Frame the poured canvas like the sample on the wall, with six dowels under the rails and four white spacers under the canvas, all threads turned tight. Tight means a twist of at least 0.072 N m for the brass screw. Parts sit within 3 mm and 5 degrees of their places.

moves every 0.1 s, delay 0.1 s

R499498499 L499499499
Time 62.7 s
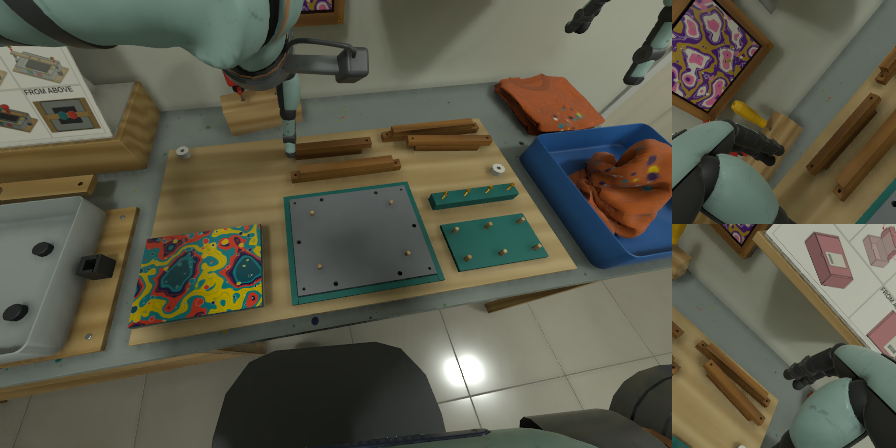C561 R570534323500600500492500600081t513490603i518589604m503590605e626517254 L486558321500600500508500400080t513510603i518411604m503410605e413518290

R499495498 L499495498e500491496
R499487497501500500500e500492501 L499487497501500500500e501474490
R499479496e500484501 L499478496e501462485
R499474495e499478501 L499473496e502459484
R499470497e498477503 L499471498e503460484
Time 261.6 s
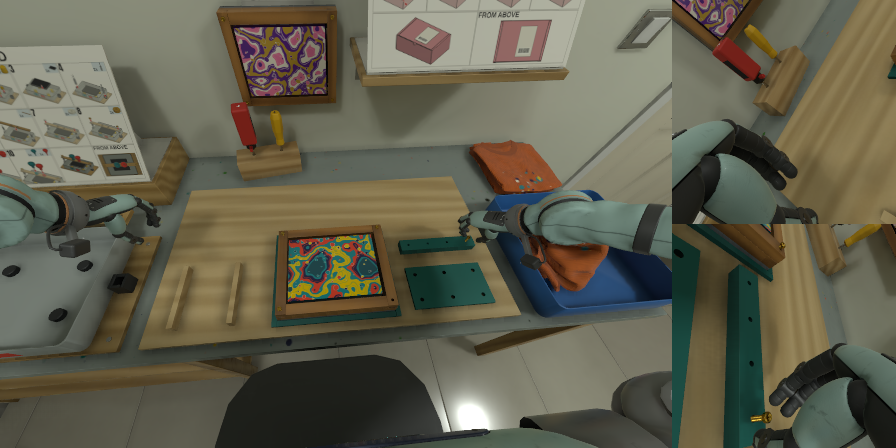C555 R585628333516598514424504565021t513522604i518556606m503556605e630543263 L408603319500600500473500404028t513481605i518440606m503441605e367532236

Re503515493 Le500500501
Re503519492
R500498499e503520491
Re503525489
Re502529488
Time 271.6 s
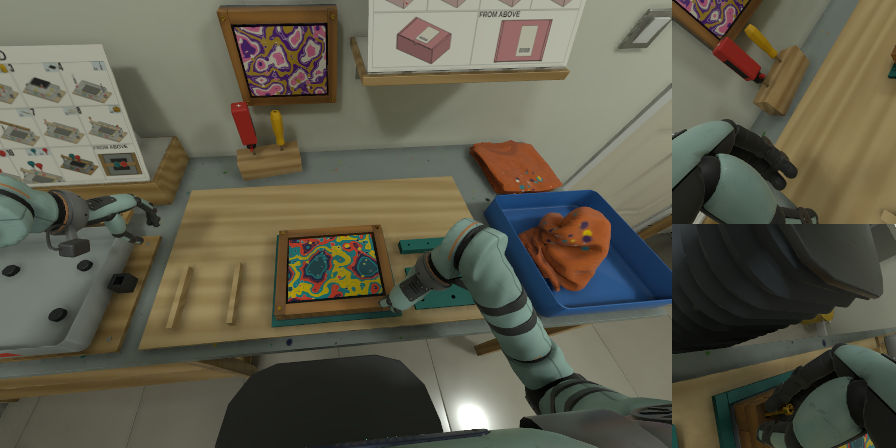C555 R532626294501595530417517448017t512525605i518553606m504555606e590619251 L408603319500600500473500404028t513481605i518440606m503441605e368532236

R500497499i500506499m500502500
R500495499i500501500
R501494499i500498500m500498500
R501494499
hold
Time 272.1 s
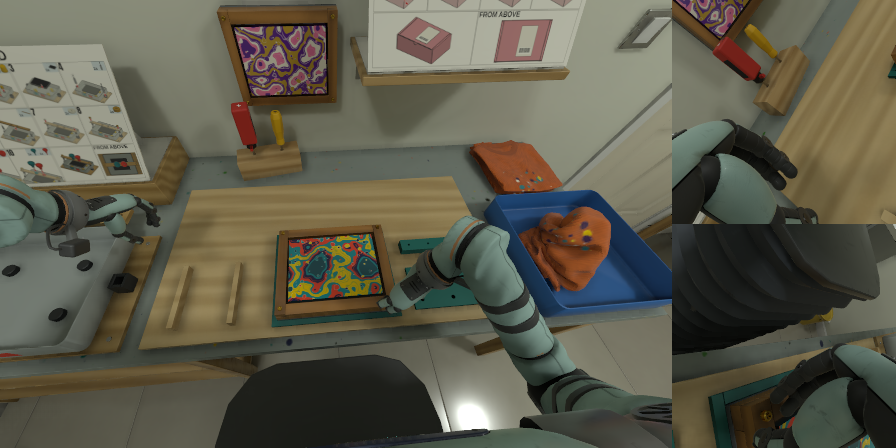C555 R532624293501595530417518448021t513523605i518557605m504556605e592618253 L408603319500600500473500404028t513481605i518440606m503441605e368532236

hold
hold
R506493505499506500500 L500492503500505500500t500504500i500496500m500495500
R511488511497512500500e508493508 L499486507500510500500t500510500i500490500m500490500
R514489515497516501500e507494506 L499483509500512500500t500515500i500485500m500485500
R515491515497518501500e506496503 L499481510500514501500t500517500i500484500m500484500
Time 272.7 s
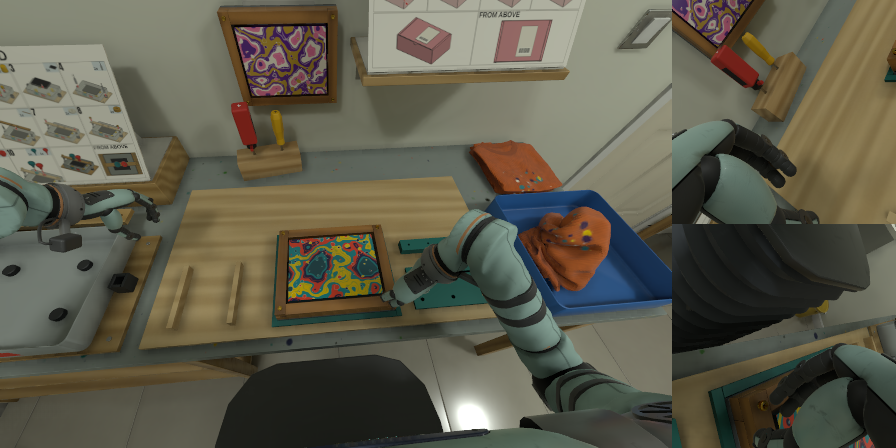C555 R535622297505596527411516457021t513523605i518557605m504556605e594616256 L407600321500600500464500407040t513487605i518434606m503434605e368532237

R516492515497518501500 L500482509500513500500
R516492515497518501500 L500485507500510500500
R516493515498518501500 L500491503500506500500
R515493515498518501500e503498500
R515493514498518502500e502498501
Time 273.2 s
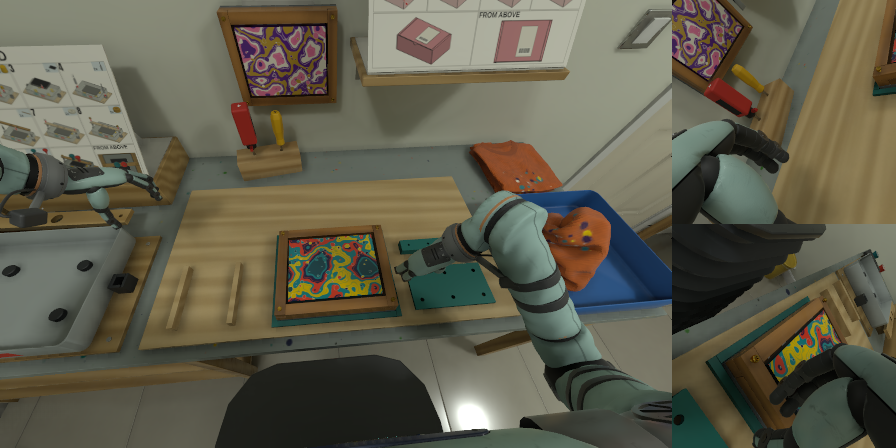C555 R544618305510598518401513490021t513523605i518557605m504556605e598614256 L407593325500600500448500415068t513502605i518420606m503420605e368532239

R516493514498518502500e503498501
R517493514498518502500e504497502
R516492514498518502500e503497502
R516493514498518502500e503497502
R516493513498518502500e503497501
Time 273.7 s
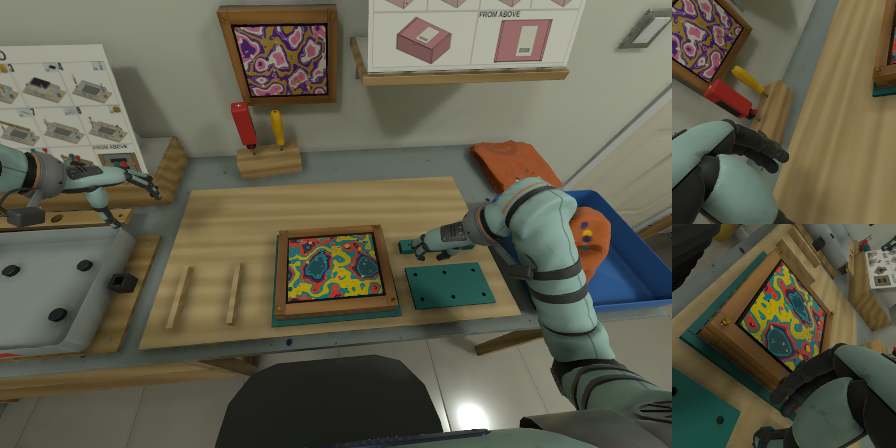C555 R552615313511599510403509523021t513523605i518557605m504556605e600612257 L407593325500600500448500415069t513502605i518420606m503420605e368532239

R516492513499518502500e502498501
R516492513499517502500e502498501
R516493512499517503500e502498501
R517493512499518503500e502499501
R517493512499518503500e502499502
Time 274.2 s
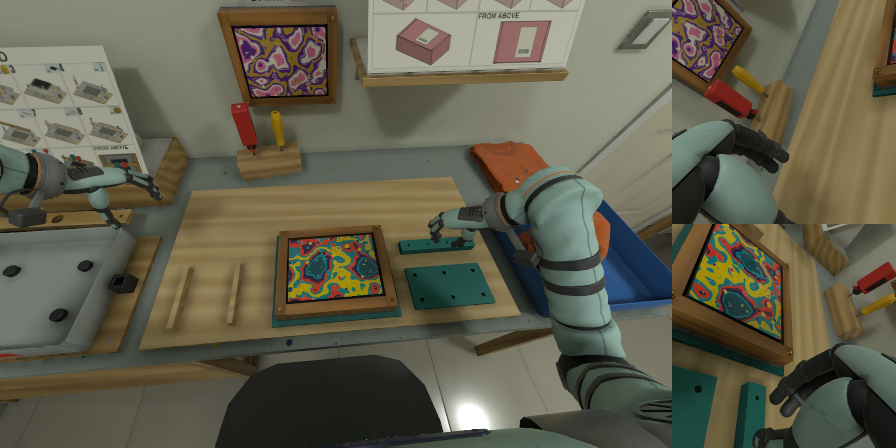C555 R561611321508600503416505554021t513523605i518557605m504556605e602611258 L407593325500600500448500415069t513502605i518420606m503420605e368532240

R516493512500518502500e501498502
R516492511500518502500e501499501
R516492511500518503500
R517493511500518503500
R517493510501518503500
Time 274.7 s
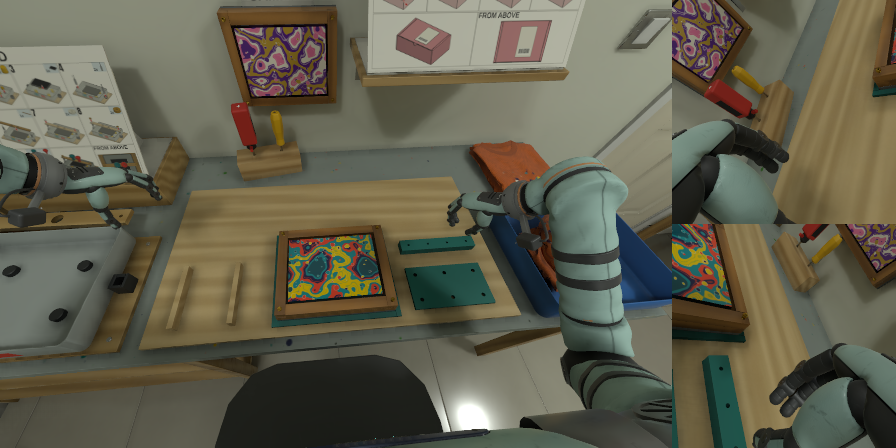C555 R569608328503600500439502579021t513523605i518557605m504556605e603610259 L407593325500600500448500415069t513502605i518420606m503420605e368532239

R515494509501516502500e498501502
R512495507500513502500e498501503
R506496503500508501500
R502497500
hold
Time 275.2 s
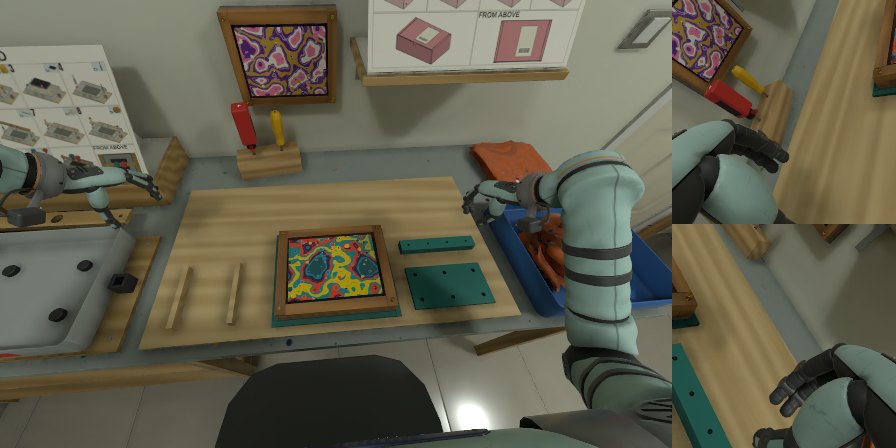C555 R575606332500600500459500591021t513523605i518557605m504556605e603609259 L407593325500600500448500415069t513502605i518420606m503420605e368532239

R500499499
hold
hold
L501499499
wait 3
B500500497
B500500489
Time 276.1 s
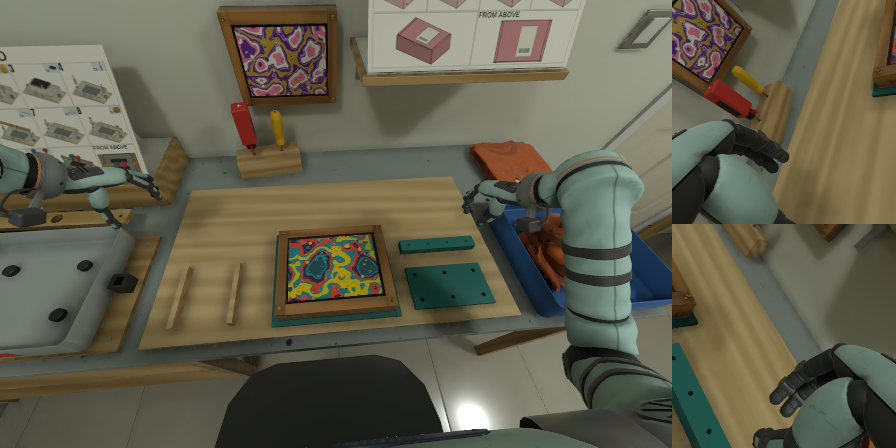C555 R575606332500600500459500591021t513523605i518557605m504556605e603609259 L407593325500600500448500415069t513502605i518420606m503420605e368532240

B500500477
B500500465
B500501455
B500501446
B501500437
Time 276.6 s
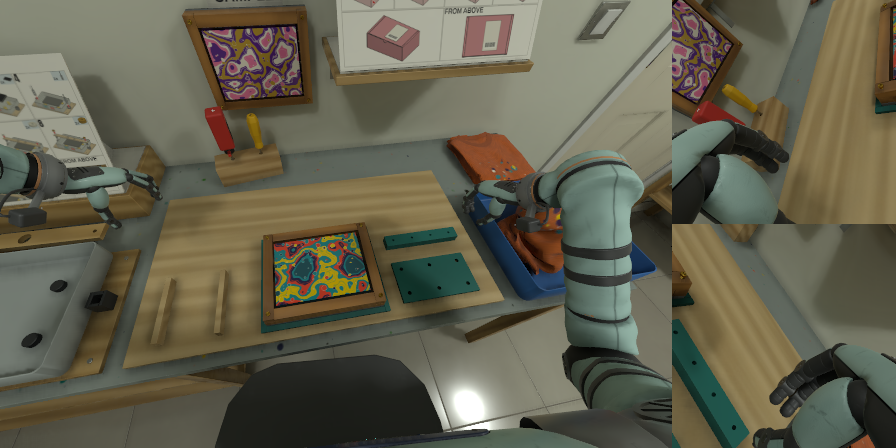C555 R575606332500600500459500591021t513523605i518557605m504556605e604609257 L407593325500600500448500415069t513502605i518420606m503420605e368532242

B501500430
B500501427
B500501425
B500501423
B500501424
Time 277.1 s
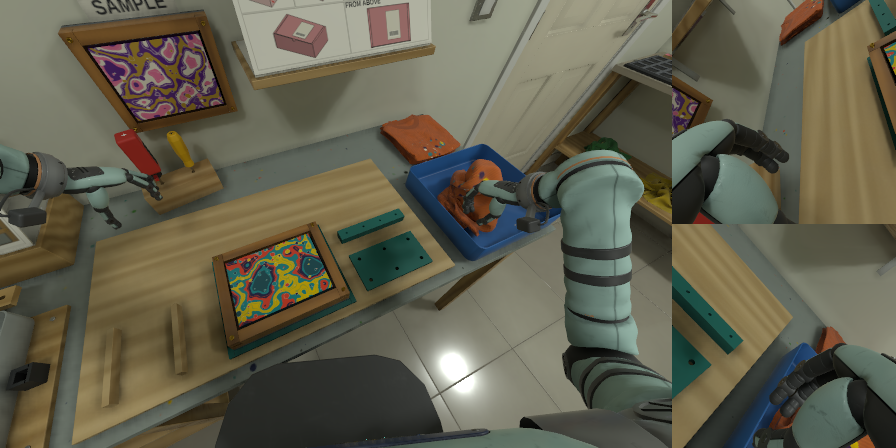C555 R575606332500600500459500591021t513523605i518557605m504556605e604609256 L407593324500600500448500415069t513502605i518420606m503420605e368532243

B500500429
B501500434
B501501441
B500501450
B500500460
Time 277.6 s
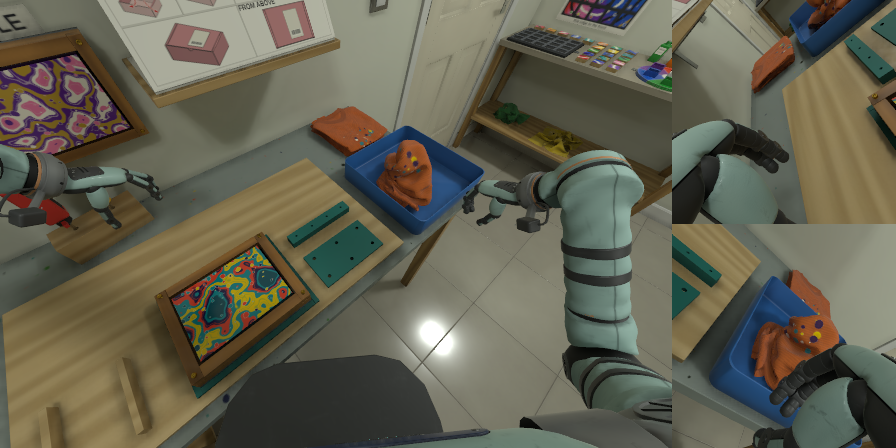C555 R575606332500600500459500591021t513523605i518557605m504556605e603609257 L407593324500600500448500415069t513502605i518420606m503420605e368532241

B500500471
B500500482
hold
hold
hold
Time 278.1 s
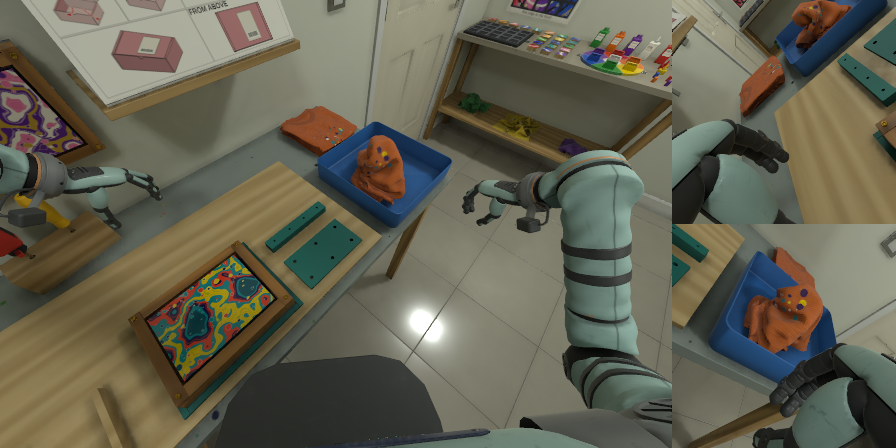C555 R575606332500600500459500591021t513523605i518557605m504556605e603609259 L407593325500600500448500415069t513502605i518420606m503420605e368532239

hold
hold
hold
L492497496
L481495493501500501500
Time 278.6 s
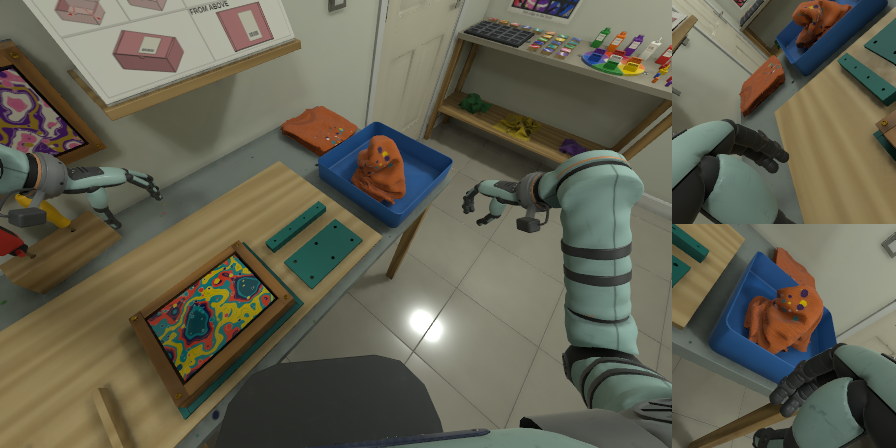C555 R575606332500600500459500591021t513523605i518557605m504556605e603609259 L405593324500600500448500415069t513502605i518420606m503420605e368531238

L469492489502500501500
L459491485503500502500
L453490483503500502500
L450489483503500502500
L449489483503500503500
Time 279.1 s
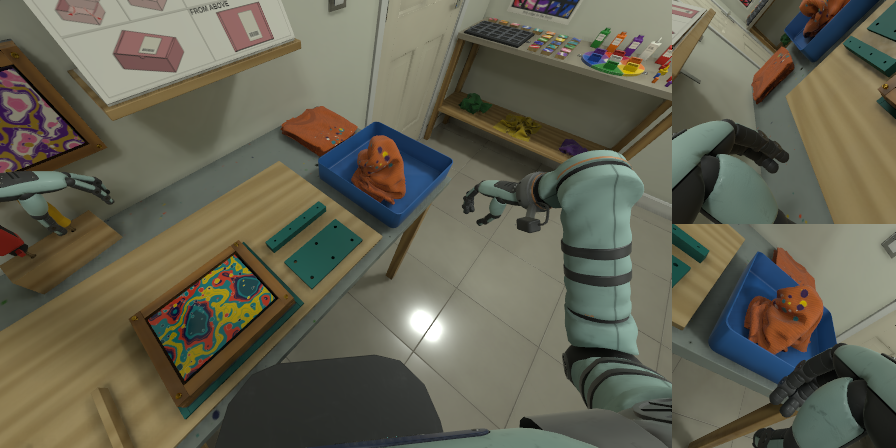C555 R575606332500600500459500591021t513523605i518557605m504556605e603609259 L383588317497600505448503415069t513502605i518420606m503420605e370524227

L450489483503500503500
L450489483502500502500
L451489483502500502500
L453490484503500503500
L457490486503500503500
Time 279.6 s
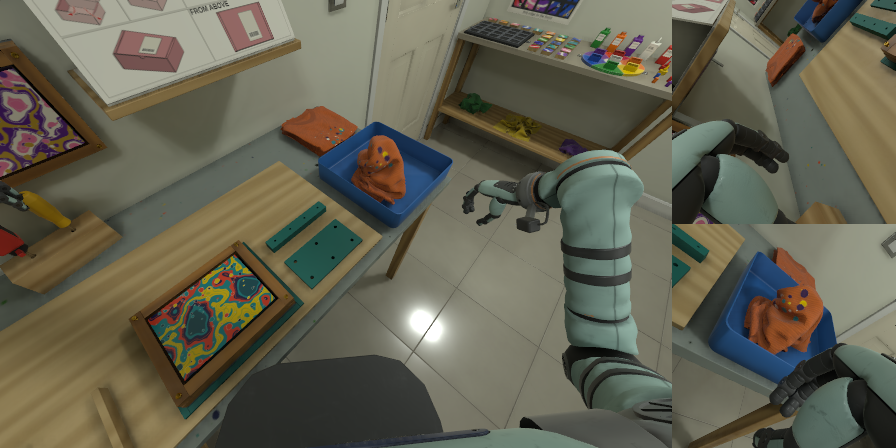C555 R575606332500600500459500591021t513523605i518557605m504556605e603610259 L353583308493599511448506415069t513502605i518420606m503420605e371522221

L468492489502500502500
L481495493
L491497496500500501500
hold
hold
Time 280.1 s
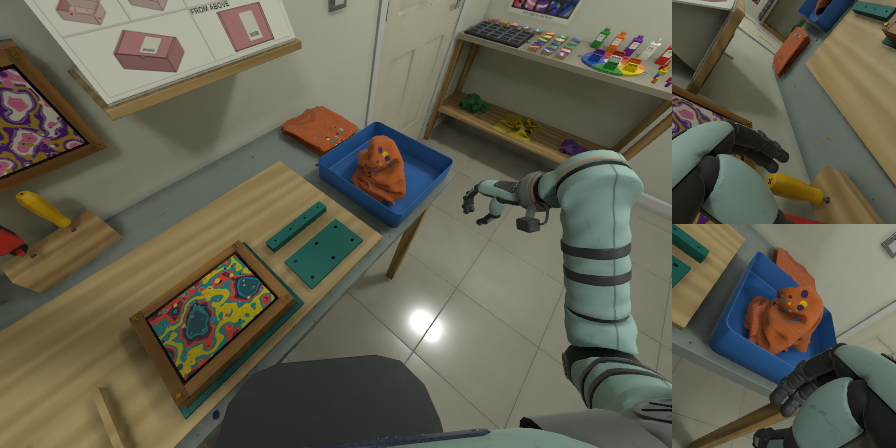C555 R575606332500600500459500591021t513523605i518557605m504556605e603609259 L345581305492599512447506415069t513502605i518420606m503420605e370526220

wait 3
L501498499
hold
hold
L503498500
L507499502498501500500
L515501507495504501500
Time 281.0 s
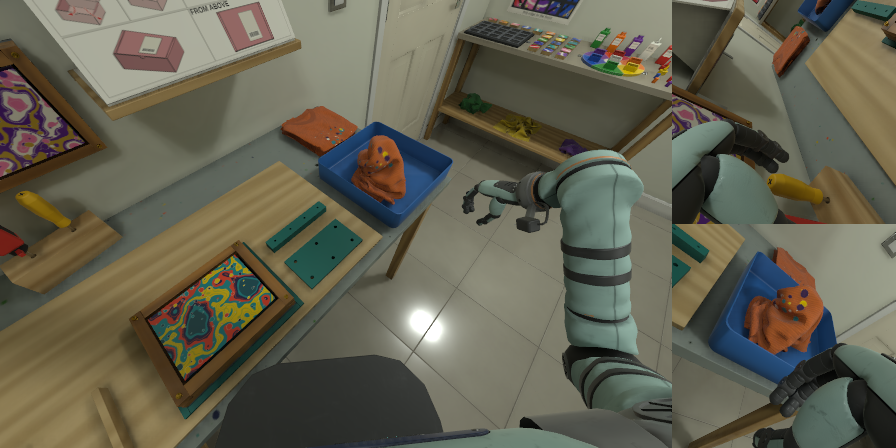C555 R575606332500600500459500591021t513523605i518557605m504556605e603609259 L346581306492599512447506415069t513502605i518420606m503420605e370525221

L525504513493506501500
L536508518490508502500
L545513520488510503500
L553518520487511503500
L560522518486511503500e497515534
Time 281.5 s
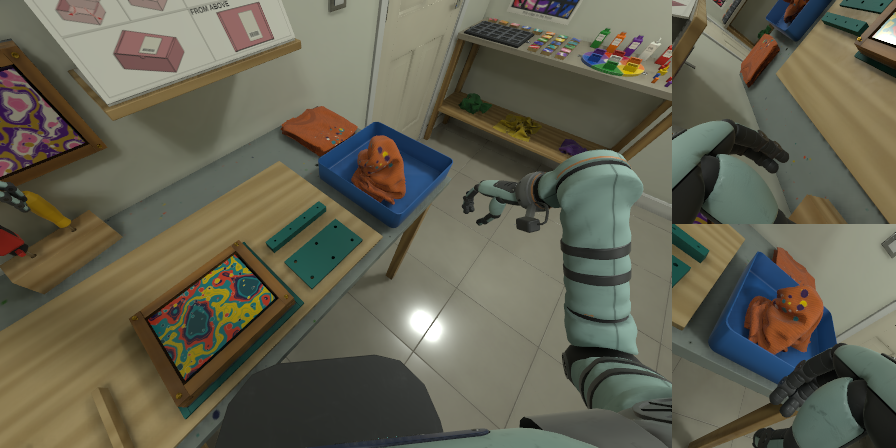C555 R575606332500600500459500591021t513523605i518557605m504556605e603609259 L363587314488599495436489424069t513502605i518420606m503420605e369527233

L564525514487511503500e497524535
L564528509490509503500e497533531
L562525507495506503500e498538527
Re500500501 L558522504499501501500e499545520
L551516502502496499500e501551513
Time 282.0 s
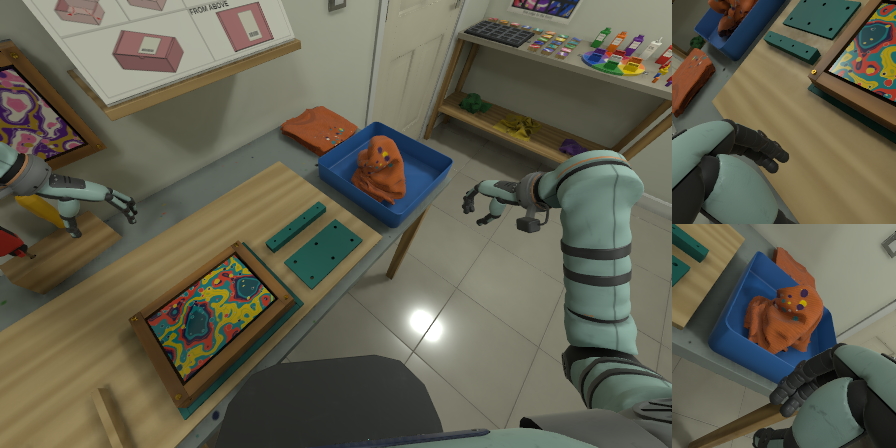C555 R575606331500600500459500591021t513523605i518557605m504556605e603609259 L397602320480596479426471439069t513502605i518420606m503420605e367545248

L541509500505491498500e502552503
L530504499508486496500e503551494
L518499499510482495500e505549488
L506495499510480494500e506545483
L496493498510478494500e507539480
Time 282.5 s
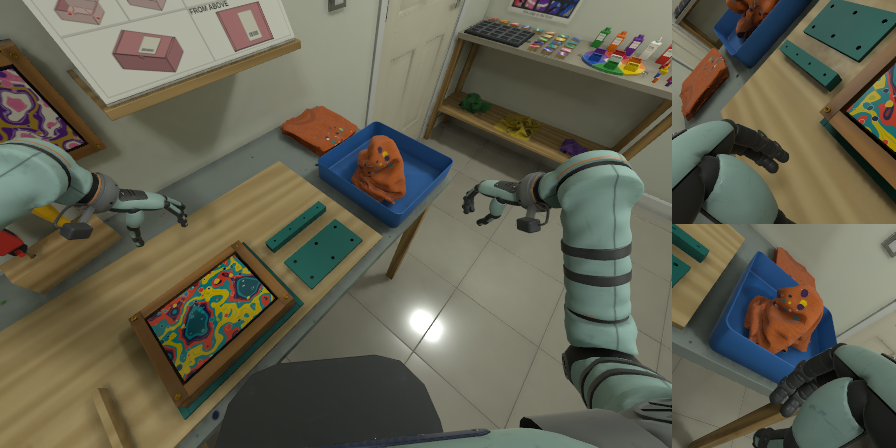C555 R575606332500600500459500591021t513523605i518557605m504556605e603610259 L414606321490599488442484420069t513502605i518420606m503420605e369572244

L490493496508478495500e507532480
L488493495507481496500e507525482
L489494496505486498500e505517486
L492496497503491499500e504510492
L496497498502495500500
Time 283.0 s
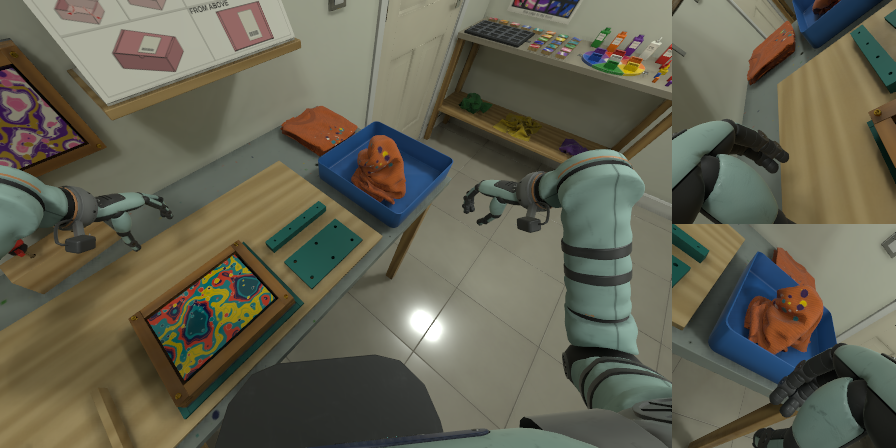C555 R575606332500600500459500591021t513523605i518557605m504556605e603610259 L409603319500600499473499404069t513502605i518420606m503420605e372584235

L499498499
L501499499500500500500
hold
hold
L498498499
L494498499
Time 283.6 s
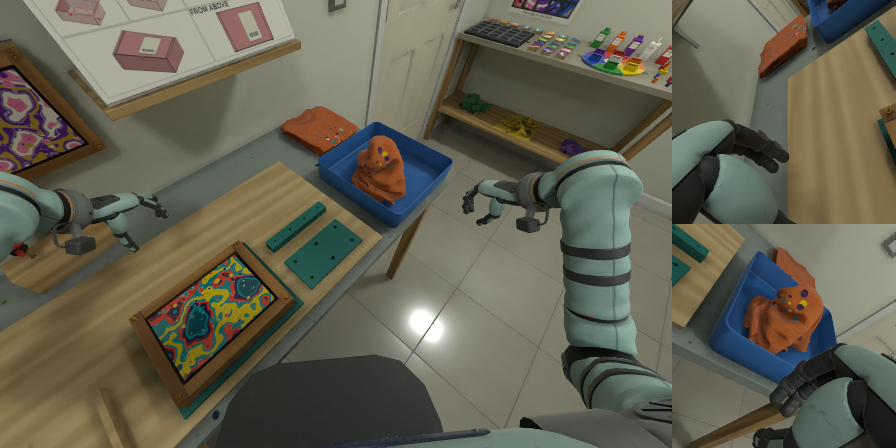C555 R575606332500600500459500591021t513523605i518557605m504556605e603610259 L408603319500600500474500403069t513502605i518420606m503420605e372584235

L492499499
L491499499
L491498499
L492497499
L492498498
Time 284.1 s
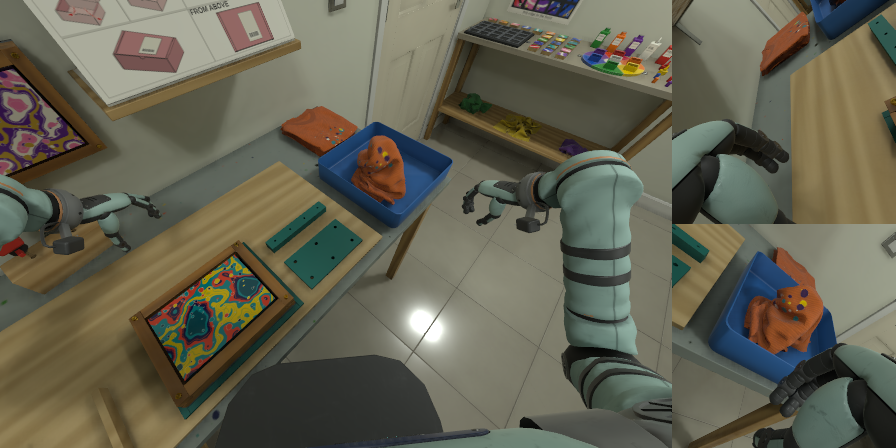C555 R575606332500600500459500591021t513523605i518557605m504556605e603610259 L404603319500600500474500403069t513502605i518420606m503420605e372583233

L491498498
L491498499
L492498499
L492498499
L492498499e501503500
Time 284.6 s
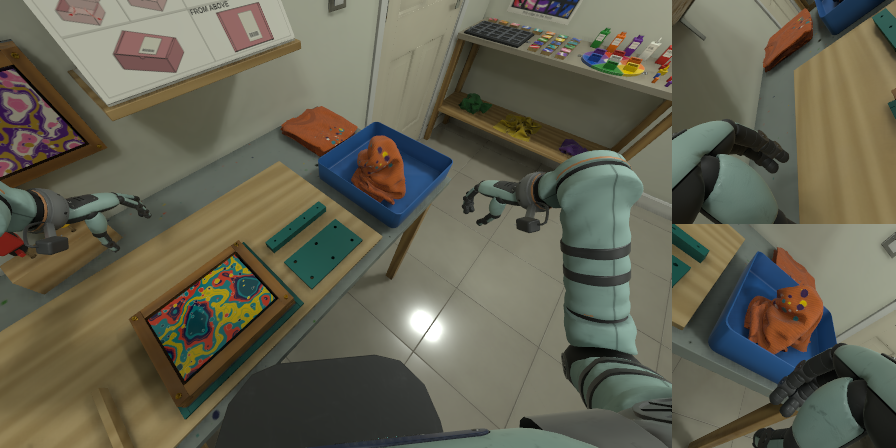C555 R575606332500600500459500591021t513523605i518557605m504556605e603610259 L398603319500600500474500403069t513502605i518420606m503420605e371583231

L492499499
L491499499
L491498499
L492498498
L492498499
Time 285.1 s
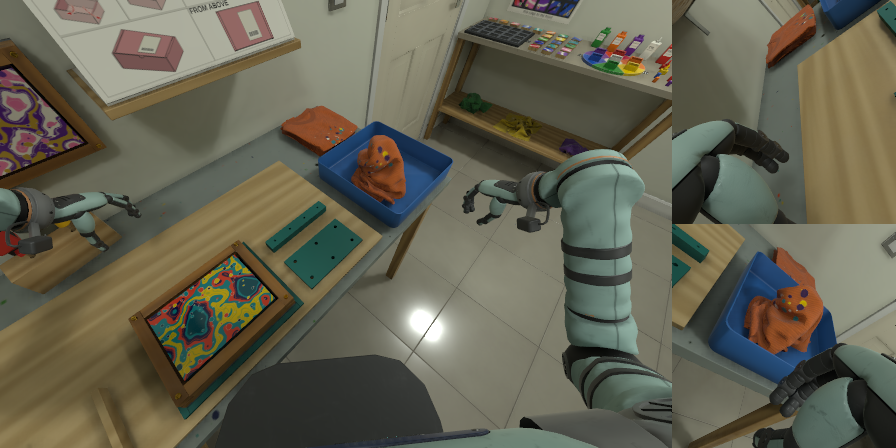C555 R575606332500600500459500591021t513523605i518557605m504556605e603609259 L394602319500600500474500403069t513502605i518420606m503420605e372583230

L491498499
L492498499
L492498499
L492498499
L492498499
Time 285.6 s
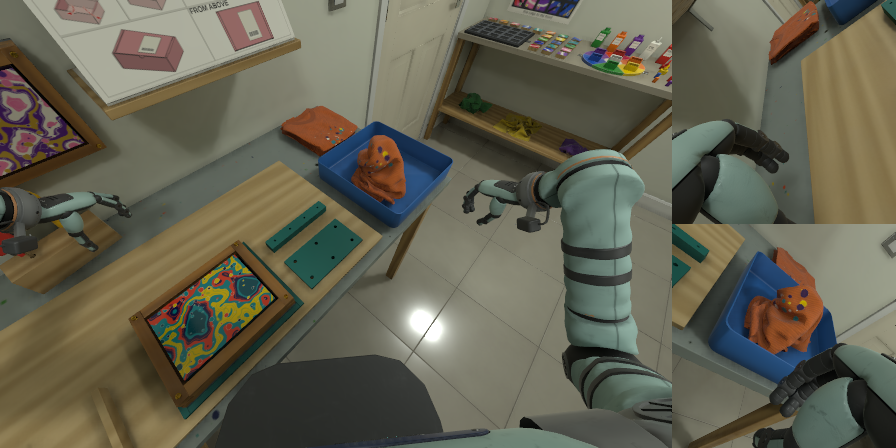C555 R575606332500600500459500591021t513523605i518557605m504556605e603609259 L389602319500600500474500403069t513502605i518420606m503420605e371583229

L491498498
L491498498
L492498499
L492498499
L492498499
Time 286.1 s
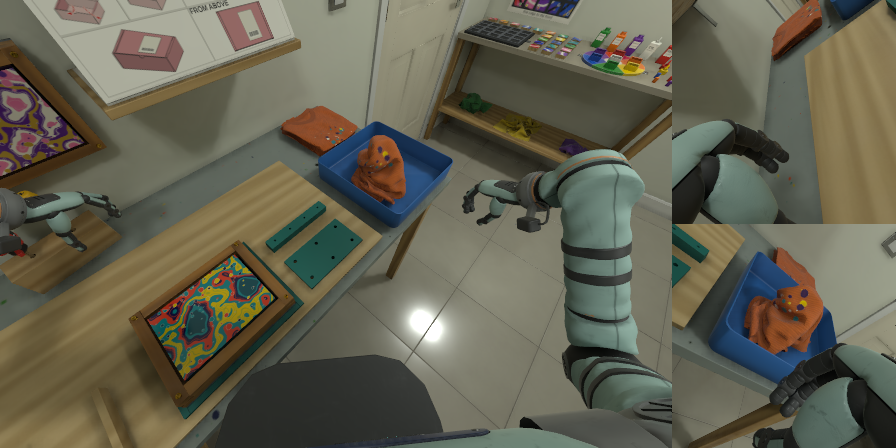C555 R575606332500600500459500591021t513523605i518557605m504556605e603609259 L384602319500600500474500403069t513502605i518420606m503420605e371582228

L492498499
L492498499e501502502
L492498499e501502502
L492498499e501501501
L491498499
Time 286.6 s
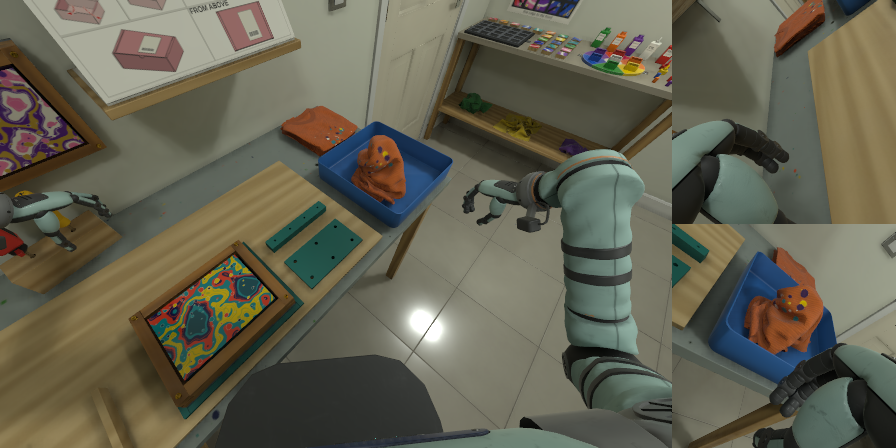C555 R575606332500600500459500591021t513523605i518557605m504556605e603609259 L379602319500600500474500403069t513502605i518420606m503420605e371582228

L491498499
L492498498
L492498498
L492498499
L492498499
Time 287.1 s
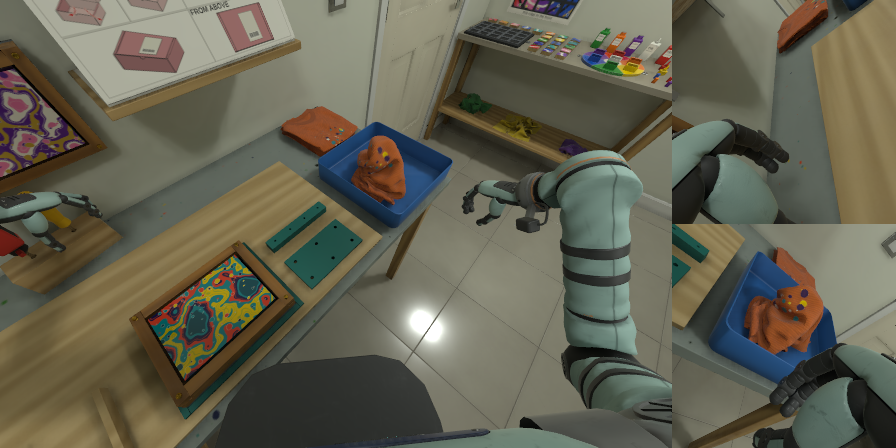C555 R575606332500600500459500591021t513523605i518557605m504556605e603610259 L374602319500600500474500403069t513502605i518420606m503420605e371582228

L492498499
L491498499
L492498499
L492498499
L492498499
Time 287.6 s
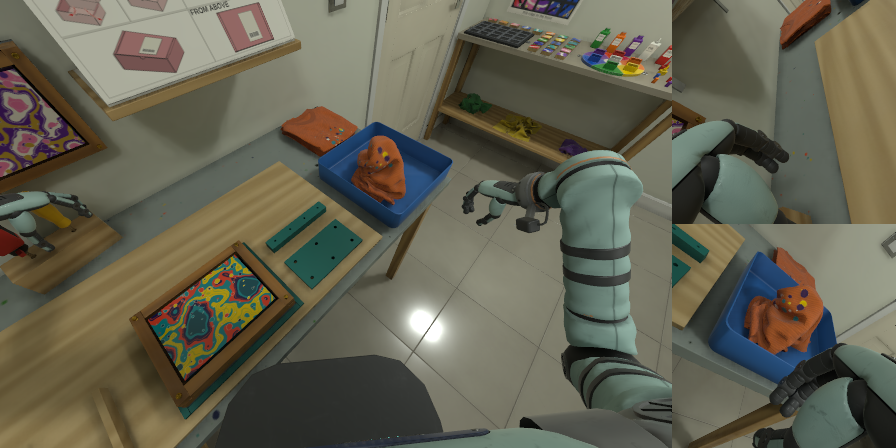C555 R575606332500600500459500591021t513523605i518557605m504556605e603610259 L370602319500600500474500403069t513502605i518420606m503420605e371581229

L492498499
L492498499
L492498499
L492498499
L492498499
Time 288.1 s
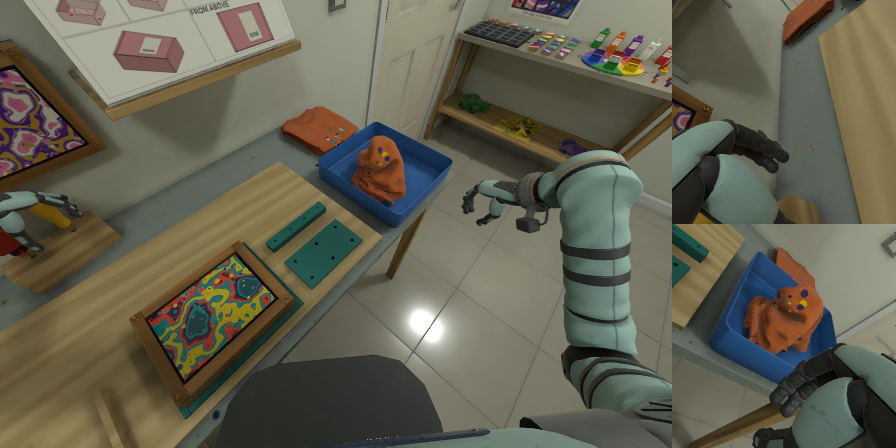C555 R575606332500600500459500591021t513523605i518557605m504556605e603610259 L365602319500600500474500403069t513502605i518420606m503420605e371581229

L492498498
L494498498
hold
hold
hold
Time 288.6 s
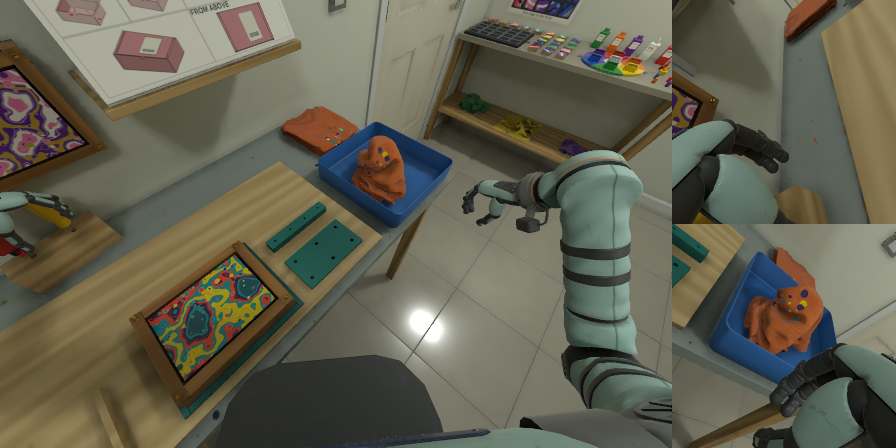C555 R575606332500600500459500591021t513523605i518557605m504556605e603610259 L362601318500600500474500403069t513502605i518420606m503420605e370580230

L497497499
L493497499
L492498499
L492498499
L492498499e501502505
L492498499
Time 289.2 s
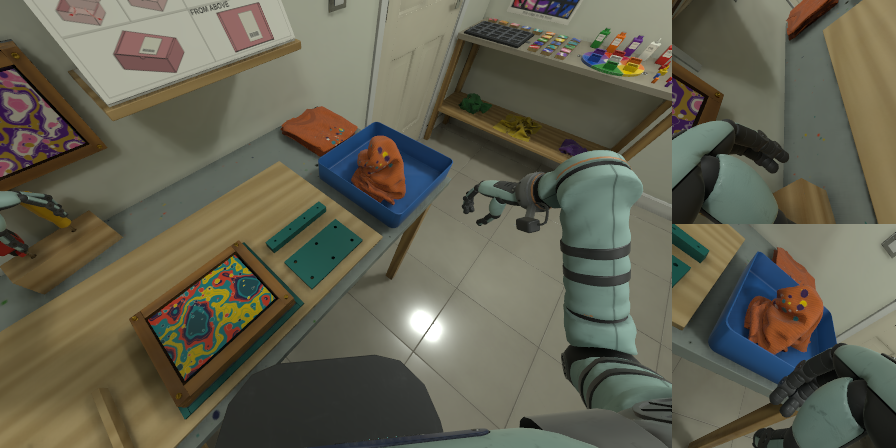C555 R575606332500600500459500591021t513523605i518557605m504556605e603610259 L357601318500600500474500403069t513502605i518420606m503420605e370580231

L492498499
L492498499
L492498499
L492498498
L492498499
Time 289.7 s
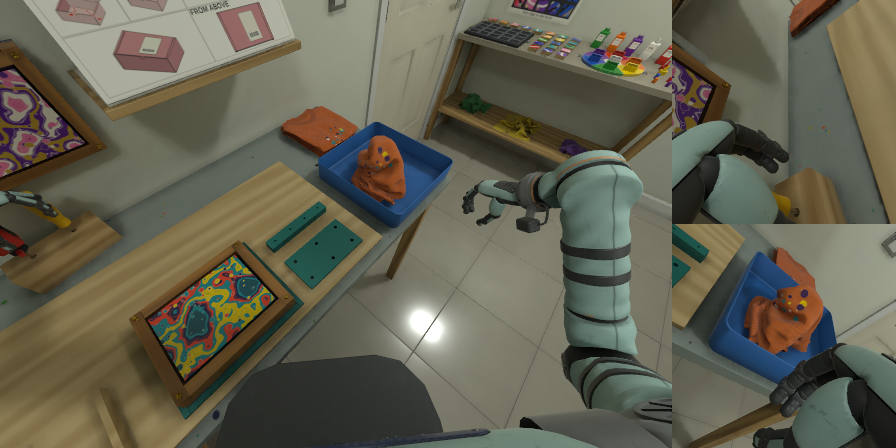C555 R575606332500600500459500591021t513523605i518557605m504556605e603610259 L352601318500600500474500403069t513502605i518420606m503420605e370579232

L492498499
L492498499
L492497499
L492498499
L492498499
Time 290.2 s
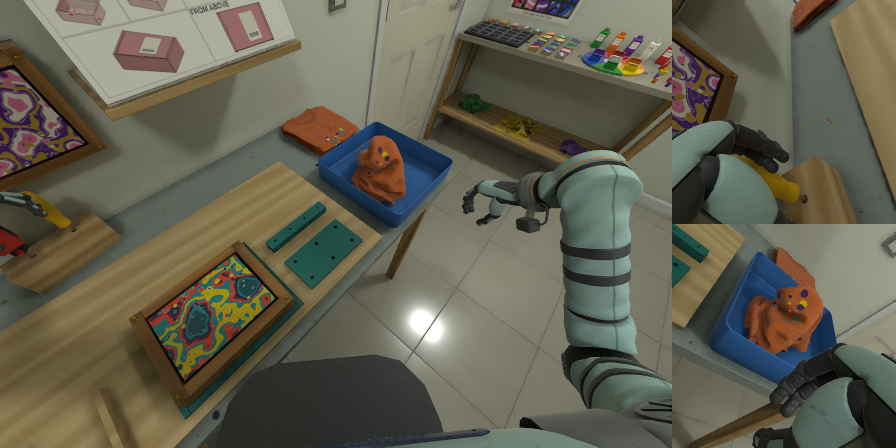C555 R575606332500600500459500591021t513523605i518557605m504556605e603610259 L348601318500600500474500403069t513502605i518420606m503420605e370578234

L492498499
L492498498
L492497498
L492497499
L492498499
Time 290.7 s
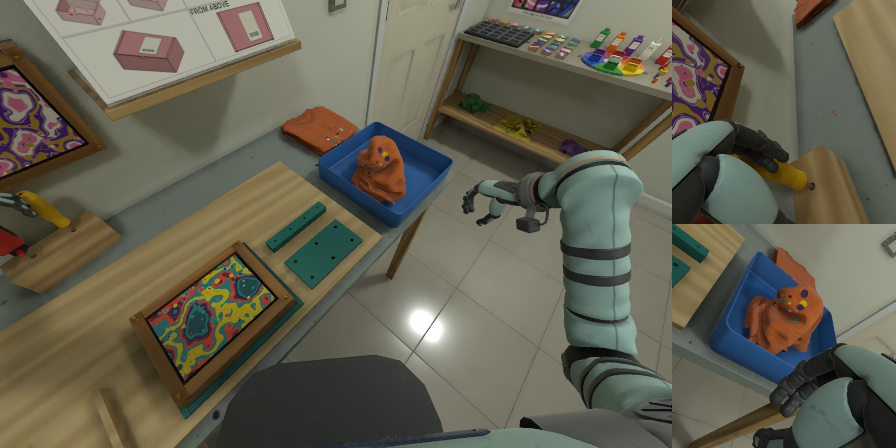C555 R575606332500600500459500591021t513523605i518557605m504556605e603610259 L343601318500600500474500403069t513502605i518420606m503420605e370577236

L492498499
L492497499
L493497499
L493498499
L492498499
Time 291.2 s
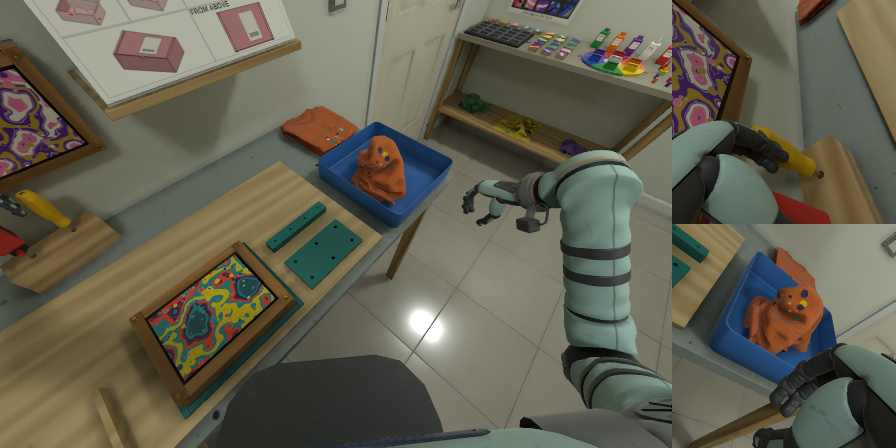C555 R575606332500600500459500591021t513523605i518557605m504556605e603610259 L338600318500600500474500403069t513502605i518420606m503420605e369575239

L492498499
L492498499
L493498499
L493498498
L496498499
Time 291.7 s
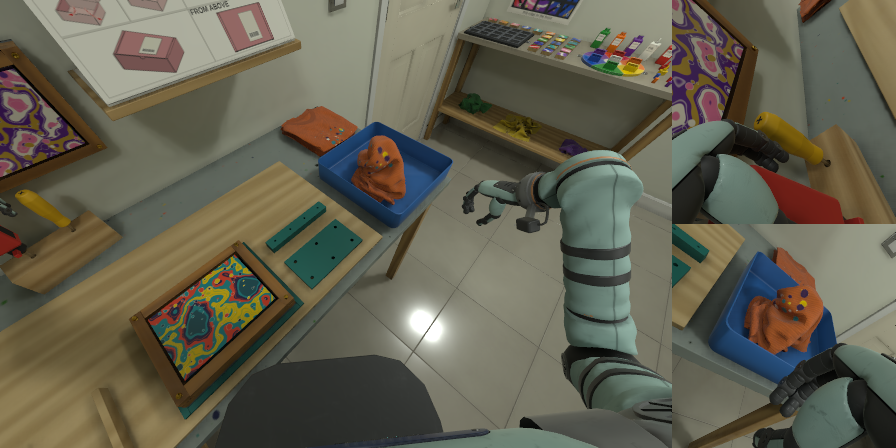C555 R575606332500600500459500591021t513523605i518557605m504556605e603610259 L333600318500600500474500403069t514502605i518420606m503420605e369573242

Lt499499500
Lt498499499
hold
hold
hold
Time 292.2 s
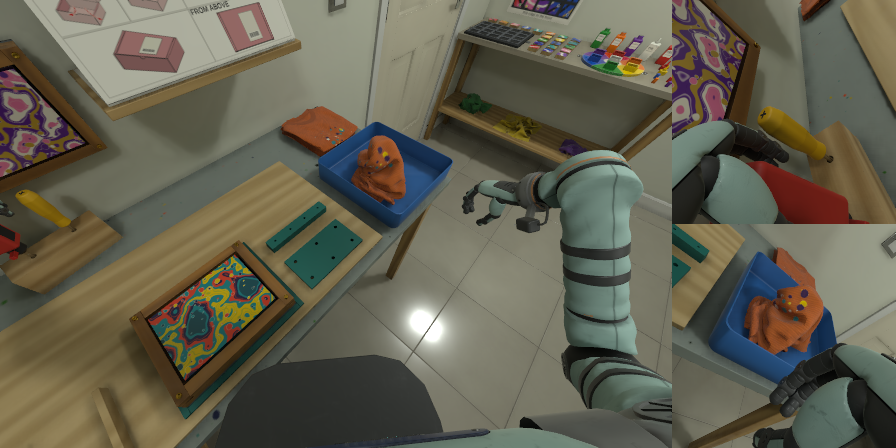C555 R575606332500600500459500591021t513523605i518557605m504556605e603610259 L332600318500600500474500403068t512501604i518420606m503420605e369573242

Lt500498500i500501500m500502500
Li500503500m500505500
Li500503500
Li500503500m500505500
Li500503500m500505500
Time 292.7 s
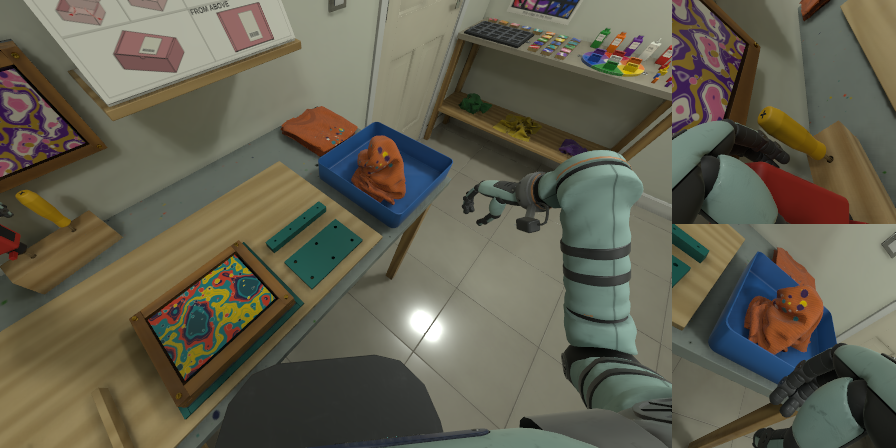C555 R575606332500600500459500591021t513523605i518557605m504556605e603610259 L333600318500600500474500403063t513499604i518423606m503424605e369573242

Li500503500m500505500
Li500503500m500505500
Li500503500m500505500
Li500504500m500505500
Lm500505500
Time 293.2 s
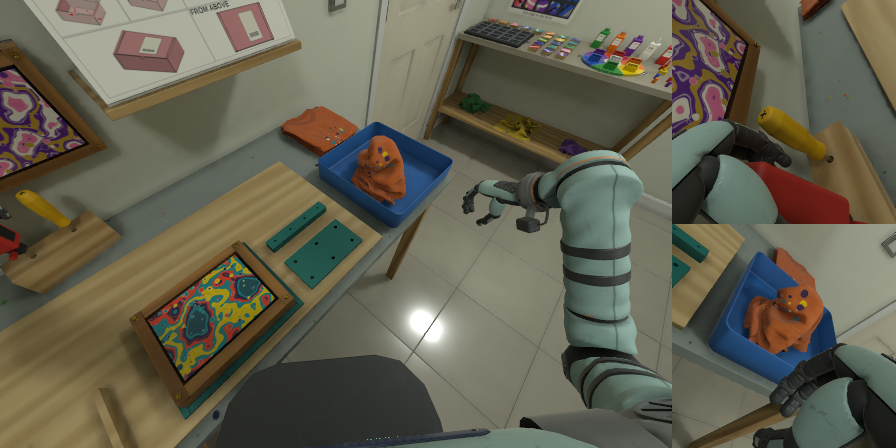C555 R575606332500600500459500591021t513523605i518557605m504556605e603610259 L333600318500600500474500403056t513499604i518428606m503432606e369573242

Li500504500m500505500
Li500504500m500506500
Li500504500m500500499
Li500505499
Li500505500
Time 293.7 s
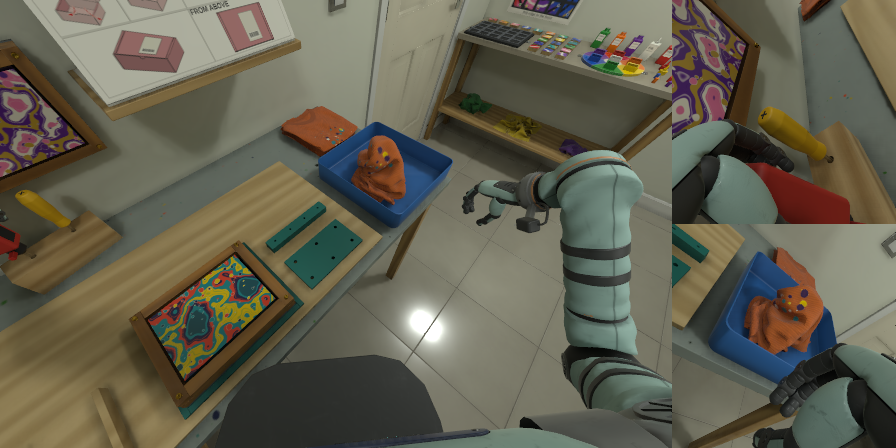C555 R575606332500600500459500591021t513523605i518557605m504556605e603610259 L332600318500600500474500403052t513499604i518435605m503435605e369573242

Li500505500
Li500505500
Li500505500
Li500505500
Li500505500
